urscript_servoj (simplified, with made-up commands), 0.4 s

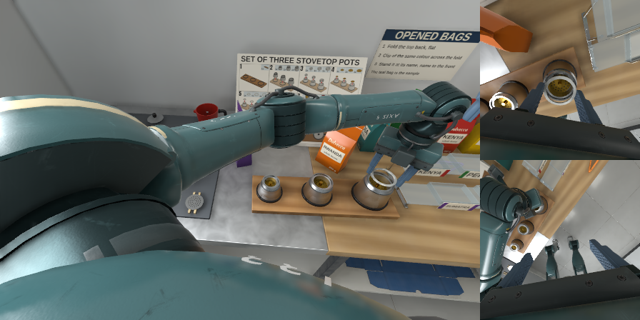R joints 121 17 -99 77 -62 97 -121, 477 -54 376, 0 0 -100, 0 -100 0, 110. L joints 75 2 -70 48 -114 93 49, 591 36 116, 1 -1 -100, 13 -99 1, 59. Torso joints 390. Base. Head 45 47. Camera 86 56 538, 48 48 -73, 71 -71 0
right: servoj([2.1057, 0.2961, -1.7243, 1.3413, -1.0756, 1.6974, -2.1046])
right: rq_move(0)
left: servoj([1.3128, 0.0432, -1.2219, 0.8305, -1.9927, 1.6202, 0.8588])
left: rq_move(118)
set_torso([0.390])
set_base([0.000, 0.000, 0.0000])
set_head([0.7856, 0.8188])

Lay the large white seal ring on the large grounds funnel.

left: servoj([1.2941, 0.0327, -1.2323, 0.8076, -2.0009, 1.5915, 0.8500])
left: rq_move(129)
set_base([0.000, 0.000, -0.0001])
